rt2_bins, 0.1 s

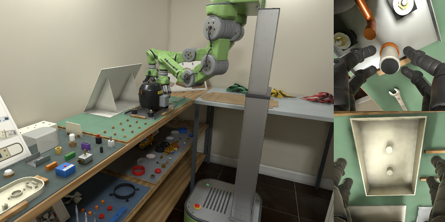R 659 -225 898, 0 0 -100, -100 1 0, 126, tips 18 -73 147, 18 71 147, -18 71 147, -18 -72 147. L 479 -38 885, 1 1 -100, 87 -50 1, 40, tips 18 28 146, 18 -28 146, -18 -28 146, -18 28 147. Base. Camera -165 1311 1248, 39 -87 -29, -91 -42 2

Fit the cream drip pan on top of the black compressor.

0 128 128 128 128 128 128 0 128 128 128 128 128 128 128 128 128 128 128 128 128 128 130 128 128 128 175 128 128 128 128 128 128 128 128 128 128 128 128 128 128 128
